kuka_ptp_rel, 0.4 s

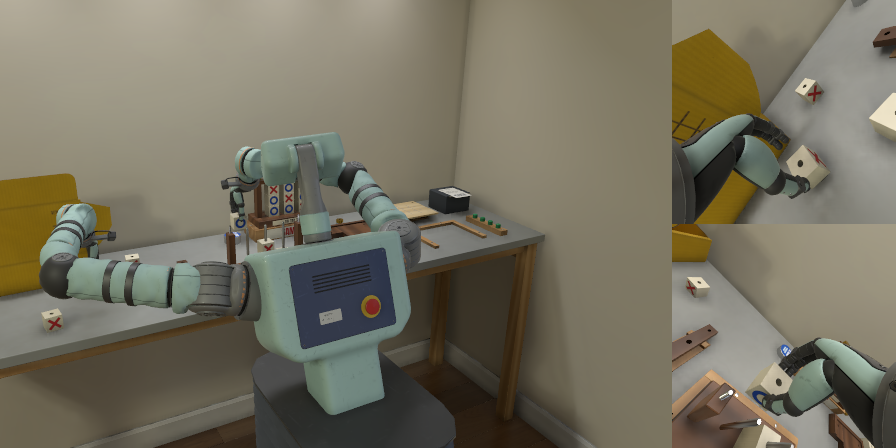R joints 123 39 -67 93 110 -119 122, 582 24 981, 1 1 -100, 100 -4 1, 34, tips 13 15 104, 18 61 106, 4 61 105. L joints 78 88 -50 85 109 -67 26, 653 417 863, 0 0 -100, -98 19 0, 52, tips 13 -7 105, 18 -72 106, 4 -72 106. Torso joints 92. Base. Camera -930 544 1526, 82 -46 -34, -48 -88 2

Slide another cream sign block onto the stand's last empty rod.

R: PTP_REL {A1 3.40, A2 3.96, A3 -0.30, A4 6.98, A5 5.82, A6 -1.38, A7 3.58}
R: GRIP(18.8)
L: PTP_REL {A1 0.02, A2 -0.12, A3 -0.02, A4 -0.18, A5 0.01, A6 -0.03, A7 -0.09}
L: GRIP(52.4)
